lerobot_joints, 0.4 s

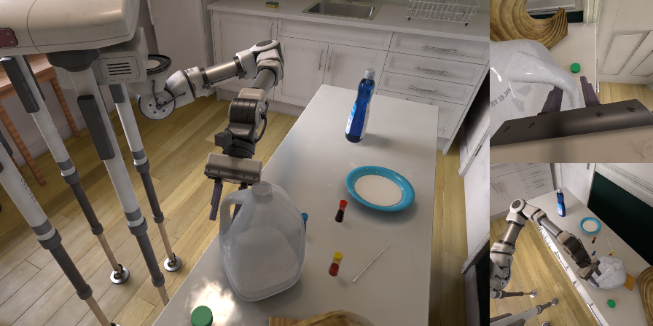R joints -11 101 80 128 78 36 -7, 374 -464 150, -36 -73 -58, -91 40 6, 34. Torso joints 622. Camera 335 -873 623, 15 76 -63, 98 -21 -1
{"j1.pos": -11.1, "j2.pos": 101.2, "j3.pos": 80.5, "j4.pos": 128.0, "j5.pos": 78.0, "j6.pos": 36.0, "j7.pos": -7.4, "grip.pos": 31, "t1.pos": 622.0}

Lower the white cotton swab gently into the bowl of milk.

{"j1.pos": -12.7, "j2.pos": 100.7, "j3.pos": 78.9, "j4.pos": 128.4, "j5.pos": 75.9, "j6.pos": 37.4, "j7.pos": -5.6, "grip.pos": 31, "t1.pos": 622.0}
